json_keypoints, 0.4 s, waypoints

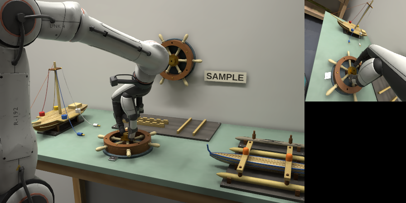R 527 -10 58, 0 0 -100, 58 82 0, 22, tips 22 36 176, 22 97 178, 9 62 105, -14 57 94, -31 55 85. Base. Camera -350 -477 436, 89 38 -27, 38 -92 -3
{"arm": {"points": [527.2, -10.3, 178.3, 515.1, -27.3, 58.3, 539.3, 7.0, 58.3], "thumb": [21.9, 36.0, 176.5], "index": [21.6, 96.9, 177.9], "middle": [8.8, 61.6, 105.1], "ring": [-14.1, 57.4, 93.9], "little": [-30.7, 55.2, 84.9]}, "base": [0.0, 0.0, 0.000]}

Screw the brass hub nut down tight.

{"arm": {"points": [526.8, -11.5, 177.3, 517.1, -24.7, 57.3, 536.5, 1.8, 57.4], "thumb": [21.0, 42.9, 176.5], "index": [20.9, 90.4, 178.0], "middle": [8.8, 61.5, 105.7], "little": [-30.4, 55.2, 85.1]}}
